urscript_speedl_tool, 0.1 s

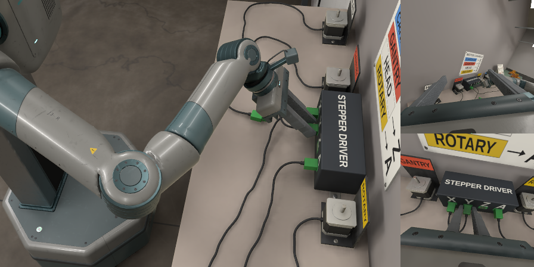R 225 816 623, 65 75 -11, -17 0 -99, 27. L 143 538 1075, 52 7 -85, -75 -44 -50, 128. Camera 870, -3 80 60, 100 3 0

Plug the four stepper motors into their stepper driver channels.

speedl(in_tool([0.001, -0.001, 0.001, 0.00, 0.00, 0.00]), a=5) # right
rq_move(186) # right
speedl(in_tool([0.000, -0.001, 0.000, 0.00, 0.00, 0.00]), a=5) # left
rq_move(0) # left
